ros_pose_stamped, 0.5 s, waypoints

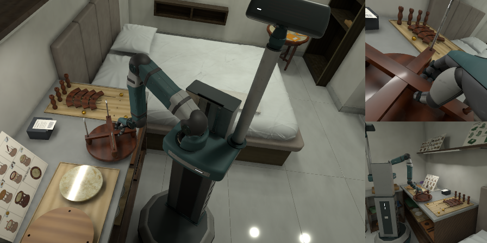R 27 -480 882, 29 -24 -93, -54 -84 5, 25, tips 16 27 124, 24 67 126, 6 65 125. Base. Camera 759 291 2048, -63 -31 -71, -53 84 11
pose: {position: {x: 0.0275, y: -0.4799, z: 0.8817}, orientation: {x: 0.943, y: -0.271, z: 0.176, w: 0.076}}
gripper: {position: 0.0245}
thumb: {thumb_x: 0.0157, thumb_y: 0.0266, thumb_z: 0.1240}
index: {index_x: 0.0241, index_y: 0.0670, index_z: 0.1258}
middle: {middle_x: 0.0065, middle_y: 0.0652, middle_z: 0.1251}
base: {forward: 0.0000, left: 0.0000, turn_left: 0.000}

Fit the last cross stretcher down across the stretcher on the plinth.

pose: {position: {x: 0.0298, y: -0.4801, z: 0.8814}, orientation: {x: 0.944, y: -0.268, z: 0.175, w: 0.075}}
gripper: {position: 0.0458}
thumb: {thumb_x: 0.0148, thumb_y: 0.0163, thumb_z: 0.1242}
index: {index_x: 0.0236, index_y: 0.0771, index_z: 0.1253}
middle: {middle_x: 0.0065, middle_y: 0.0768, middle_z: 0.1251}
